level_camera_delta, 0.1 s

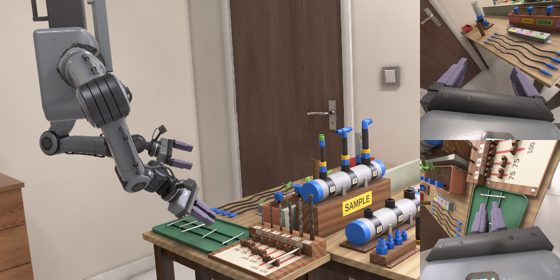R -33 426 1285, 70 69 19, -31 53 -79, 12. L -106 337 1776, 92 35 17, -3 49 -87, 94. Base. Camera 1294, -1 15 99, 100 7 0

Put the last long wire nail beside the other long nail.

R474502532482468485500 L500500500 B500500500
